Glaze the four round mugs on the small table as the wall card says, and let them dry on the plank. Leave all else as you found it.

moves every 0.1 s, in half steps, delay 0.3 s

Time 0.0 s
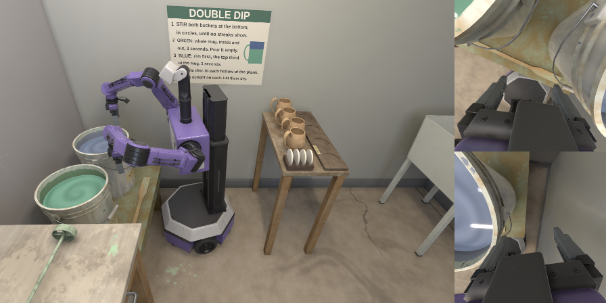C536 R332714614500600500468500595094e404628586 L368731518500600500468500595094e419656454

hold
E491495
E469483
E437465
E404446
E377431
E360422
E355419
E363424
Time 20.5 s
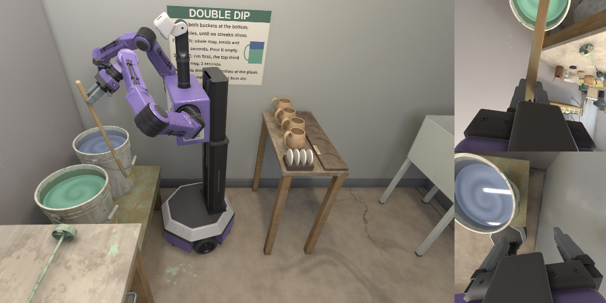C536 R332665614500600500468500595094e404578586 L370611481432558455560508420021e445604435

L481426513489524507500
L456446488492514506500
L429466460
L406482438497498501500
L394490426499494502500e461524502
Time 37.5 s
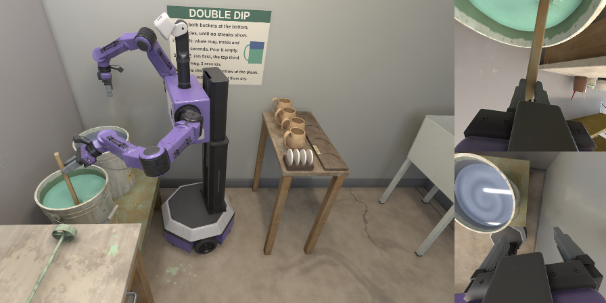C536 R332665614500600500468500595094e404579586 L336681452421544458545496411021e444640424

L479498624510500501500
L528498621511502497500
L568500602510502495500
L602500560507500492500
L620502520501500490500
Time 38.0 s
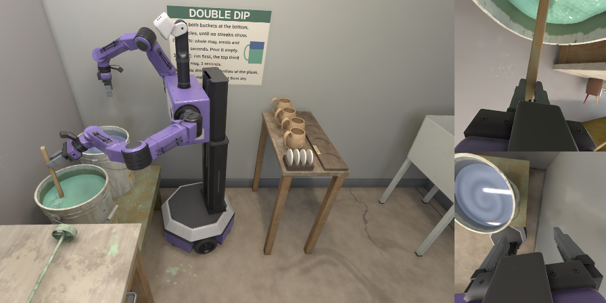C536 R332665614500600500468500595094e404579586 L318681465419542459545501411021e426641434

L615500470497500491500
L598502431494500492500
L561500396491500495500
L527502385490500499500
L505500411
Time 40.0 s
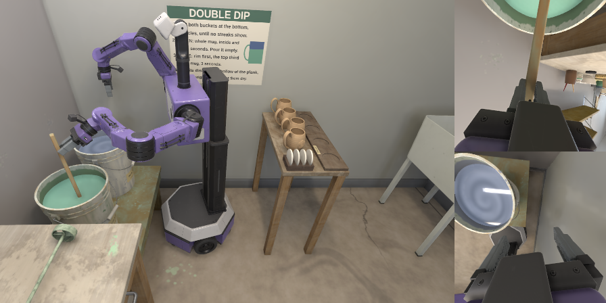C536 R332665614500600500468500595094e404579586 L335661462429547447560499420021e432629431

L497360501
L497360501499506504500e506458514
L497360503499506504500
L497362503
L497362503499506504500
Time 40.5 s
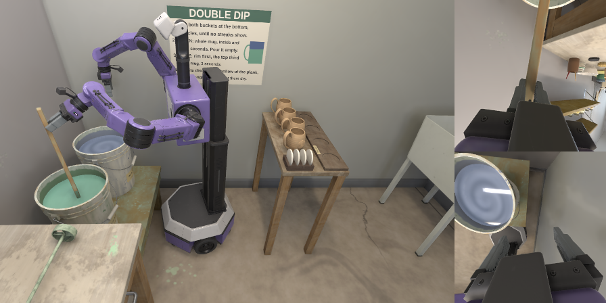C536 R332665614500600500468500595094e404579586 L333633463429547448559500419021e433617435

L499360504
L499366510501508504500
L500378521501510504500
L497402543501518504500
L497430568499524504500
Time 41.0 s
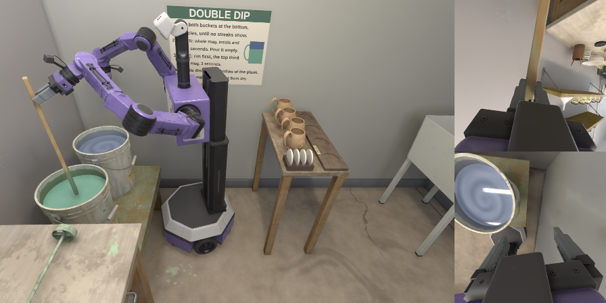C536 R332665614500600500468500595094e404578586 L332604464427547450556499417021e433607440

L495458595499532502500
L494482618499536502500
L494496630498540499500
L494502637497542501500e465512522
L496504637497544501500
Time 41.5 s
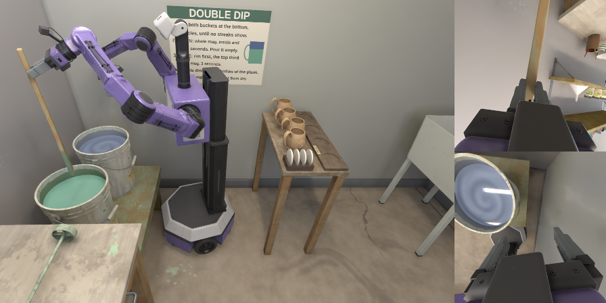C536 R332665614500600500468500595094e404578586 L331585474420546461545501411021e431600448

L495504639500544500500
L494502637500544500500
L494502637500544500500
L496504637499544502500
L496504637499544502500
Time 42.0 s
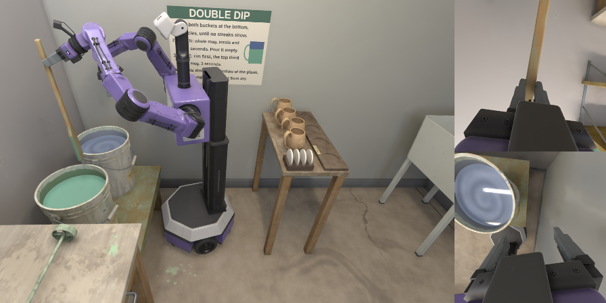C536 R332665614500600500468500595094e404578586 L330585502412545486516500401021e424601453

L494504637498544499500
L494502637498542499500
L494502635500542500500
L496502631499540502500
L497502608499534502500
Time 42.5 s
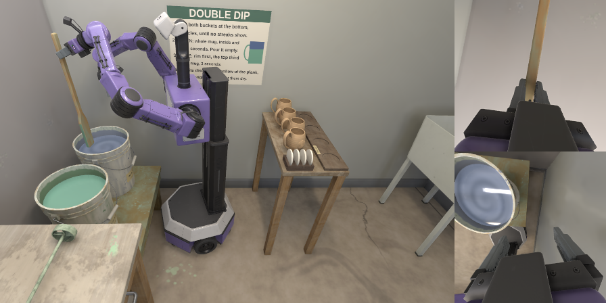C536 R332665614500600500468500595094e404578586 L328585531412545515484501401021e415604463

L498504579500526500500
L497502547500516500500
L499500523
hold
L501498503
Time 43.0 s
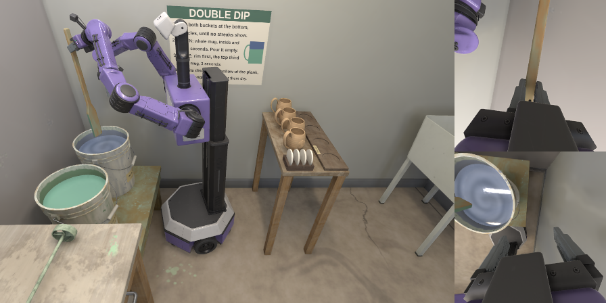C536 R332665614500600500468500595094e404578586 L327586558420546539457500410021e408606477

hold
hold
hold
hold
hold
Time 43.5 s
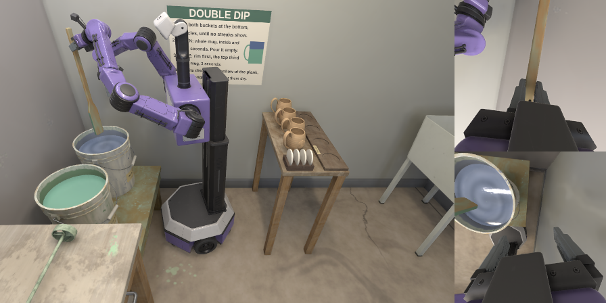C536 R332665614500600500468500595094e404578586 L327586560421546540455500411021e408606478

hold
hold
hold
hold
hold
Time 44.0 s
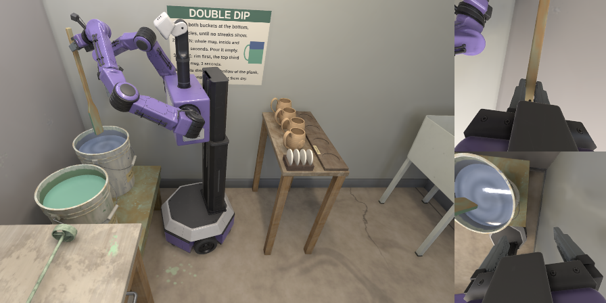C536 R332665614500600500468500595094e404578586 L327586560421546540455500411021e408606478

hold
hold
hold
hold
hold
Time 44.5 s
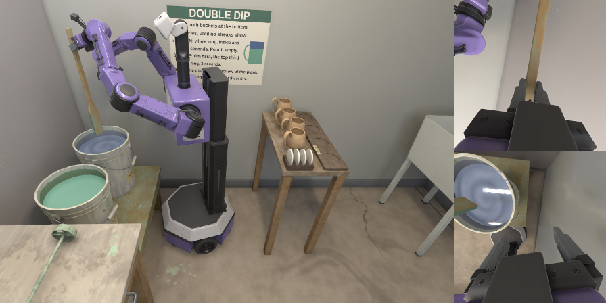C536 R332665614500600500468500595094e404578586 L327586560421546540455500411021e408606478

hold
hold
hold
hold
hold
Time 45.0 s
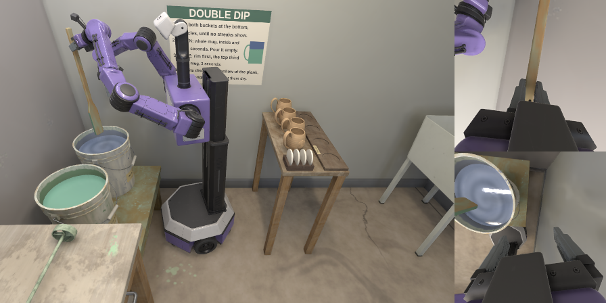C536 R332665614500600500468500595094e404578586 L327586560421546540455500411021e408606478

hold
hold
hold
hold
hold
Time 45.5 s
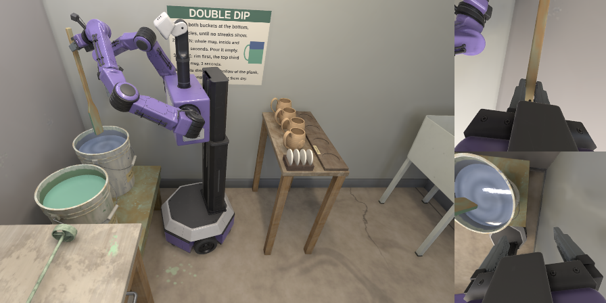C536 R332665614500600500468500595094e404578586 L327586560421546540455500411021e408606478

hold
hold
hold
hold
hold
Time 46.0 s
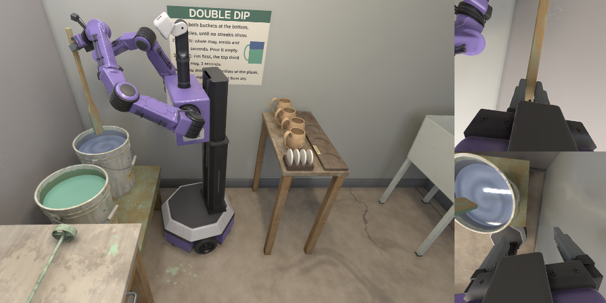C536 R332665614500600500468500595094e404578586 L327586560421546540455500411021e408606478

hold
hold
hold
hold
hold
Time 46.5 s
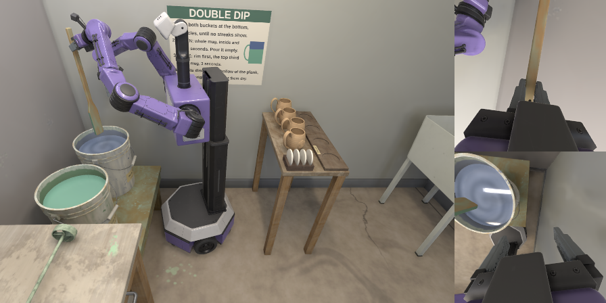C536 R332665614500600500468500595094e404578586 L327586560421546540455500411021e408606478

hold
L500544500502502501500
L500590500501502503500e481556460
L501626498e478576451
L501636498
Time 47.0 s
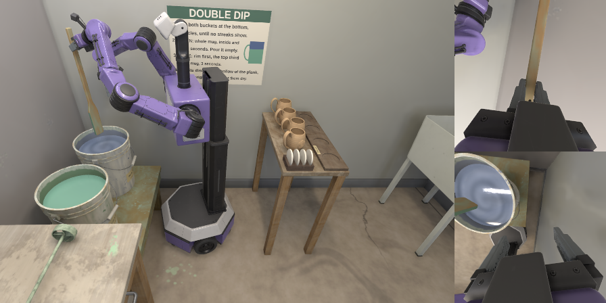C536 R332665614500600500468500595094e404578586 L327586560421546540455500411021e408607477

L503636499
L504636501499502497500
L502636501
L502638501
L501638498
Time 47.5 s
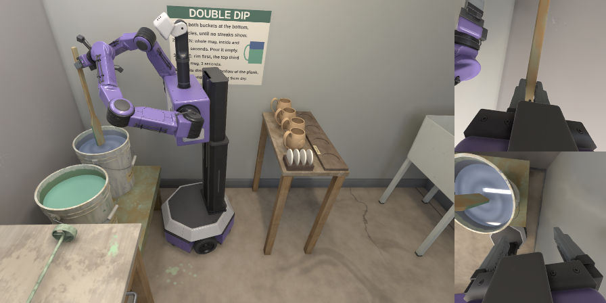C536 R332665614500600500468500595094e404579586 L327609560420543541454500411021e405620469

L503638499
L503632499
L502622501
L502596501
L503574499e504542495
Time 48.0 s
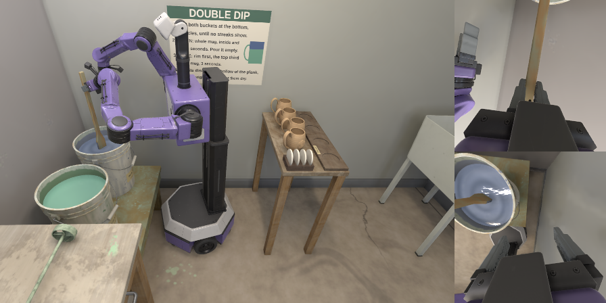C536 R332665614500600500468500595094e404579586 L327638560420543542454500411021e404635462

Re500500500 L514574494e507542490
L524590485497500497500e515552480
L519600466e520548471
L503590453495500496500e526544464
L470576450496500499500e521538475
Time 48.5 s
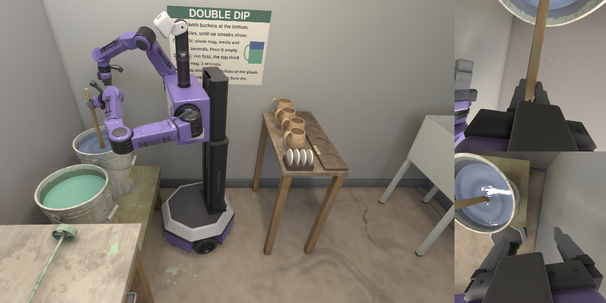C536 R332665614500600500468500595094e404578586 L328659560420544542454500411021e404646460

L441562462495500503500
L416544494498500506500
L408530531500500506500
L434514575505500504500
L474504605508500501500
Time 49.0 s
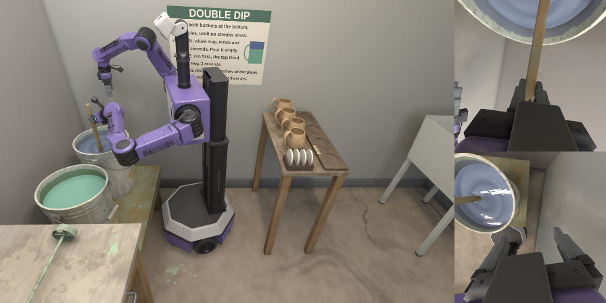C536 R332665614500600500468500595094e404578586 L326677552420544541454499411021e409656455

L529498612508500496500
L572496601509500492500
L604496563506500489500
L619498522504500489500
L614500472499500491500
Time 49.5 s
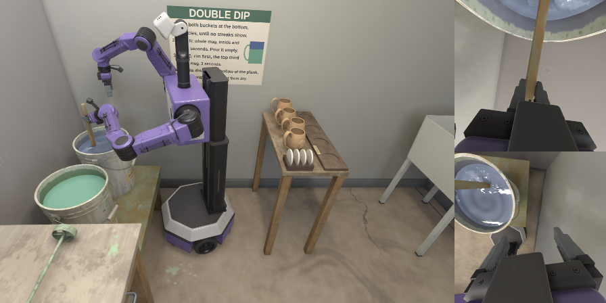C536 R332665614500600500468500595094e404578586 L315681566419541542454500411021e403660470

L597500433496500494500e531494417
L560500398492500498500e544494403
L520500380490500499500
L470500383491500503500
L429500401492500506500
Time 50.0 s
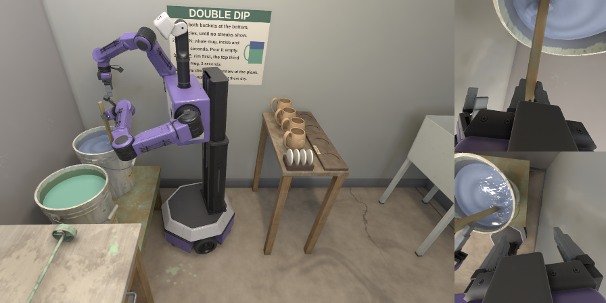C536 R332665614500600500468500595094e404579586 L339681567422547542454504411021e406659461

L396500437495500509500
L379498478497500510500
L384498528501500511500
L403498561504500508500
L439500558
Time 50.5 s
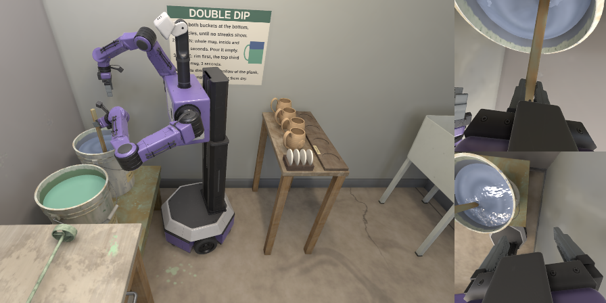C536 R332665614500600500468500595094e404578586 L332681548421547540454498411021e412657450

L472498535
L492498512500500500500
L499498502
hold
hold
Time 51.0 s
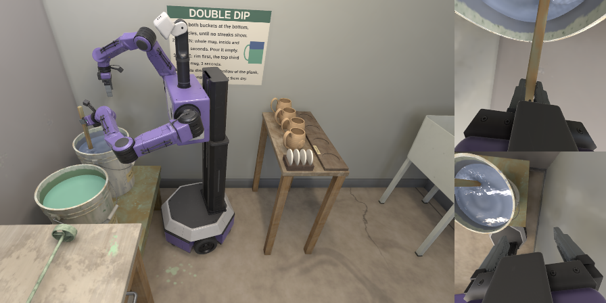C536 R332665615500600500468500595094e404578586 L313681555419542541454497411021e405658463

L502500545504500499500
L512500586509500499500
L540500610509500497500
L573502599509500492500e488518549
L604500563506500489500
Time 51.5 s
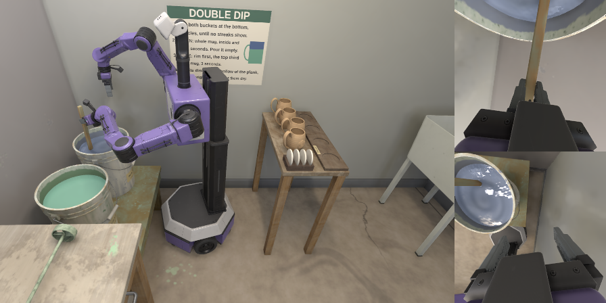C536 R332665614500600500468500595094e404578586 L313681558419541541454498411021e403659467

L619498522504500489500
L615498470499500491500
L598500431496500494500
L560502398493500496500
L519502382492500499500
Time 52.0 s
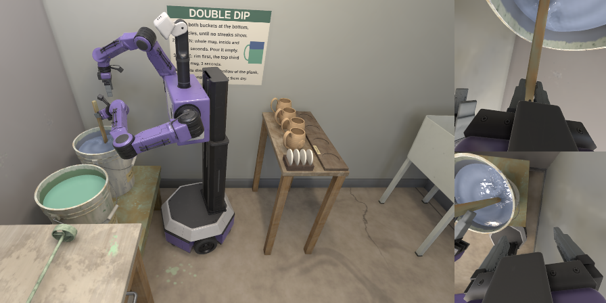C536 R332665615500600500468500595094e404579586 L328681574421544543454504411021e402661472

L468500383491500503500
L429500400491500508500
L397500435495500509500e508500488
L381500477497500510500e486510525
L384500528501500509500
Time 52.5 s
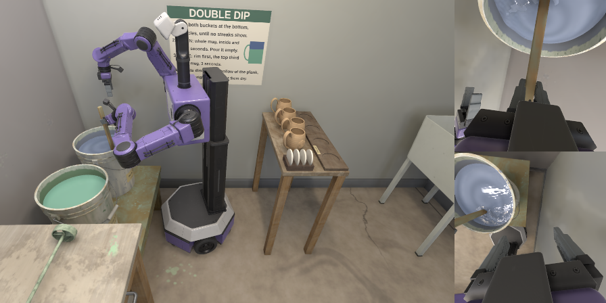C536 R332665614500600500468500595094e404578586 L340681555423548541454501411021e410657453

L401498567504500508500
L440500602507500504500
L482500620508500501500
L533500618509500497500
L572500601509500492500
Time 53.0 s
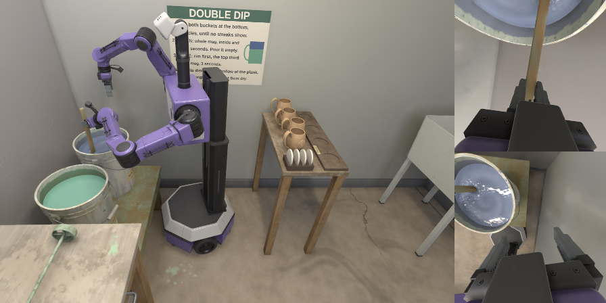C536 R332665614500600500468500595094e404579586 L317681551419543541454497411021e407659459

L606500563506500489500
L619500522504500489500
L616498472499500491500
L598500431496500494500e531494416
L560500398493500496500e543490400
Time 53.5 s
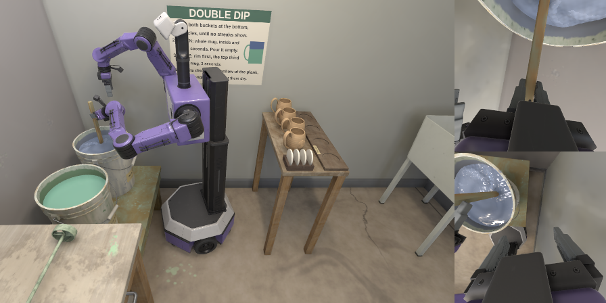C536 R332665614500600500468500595094e404579586 L323681573420542543454503411021e402661473

L520502380492500499500e551492399
L470500383491500503500e547492419
L429500400491500508500
L396500437495500509500
L381500478497500510500
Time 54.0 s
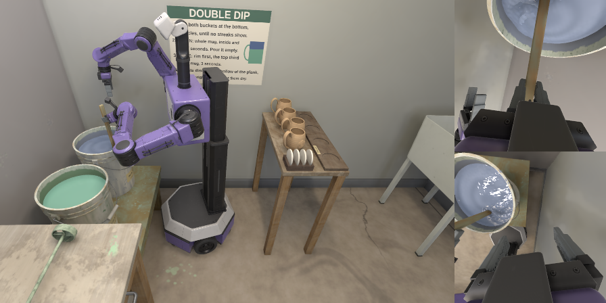C536 R332665614500600500468500595094e404579586 L341681559423548541454503411021e408659457

L384500528501500509500
L403498567504500508500
L440500602507500504500
L482500620508500501500
L532500617509500497500
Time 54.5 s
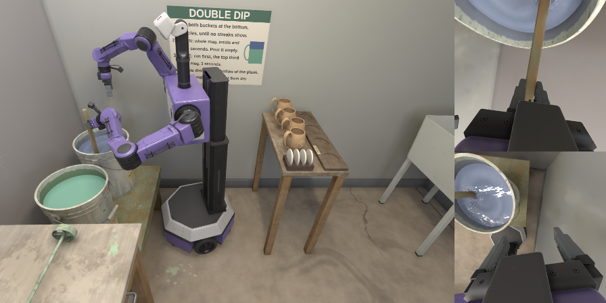C536 R332665614500600500468500595094e404579586 L321681548420544540454497411021e409659455

L572498601509500492500e488514551
L606498563506500489500
L615498529503500490500
L587500505
L547500498
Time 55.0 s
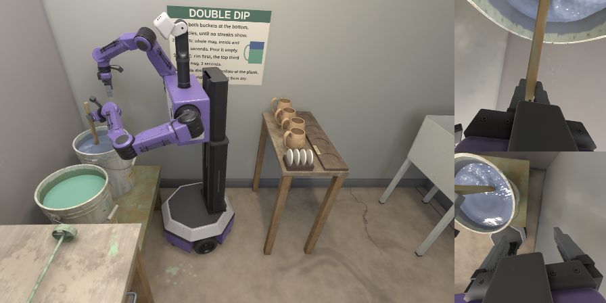C536 R332665614500600500468500595094e404579586 L318681570419541542454501411021e402661472

L513502498501500498500
L502502501
hold
hold
L529500467499500497500
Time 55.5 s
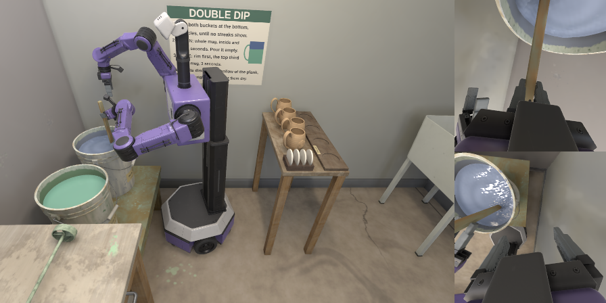C536 R332665614500600500468500595094e404578586 L334681573421544543454504411021e403662470

L554500431495500496500
L548500396490500497500
L520500380490500499500
L470500383491500503500
L429500401492500506500e534498446
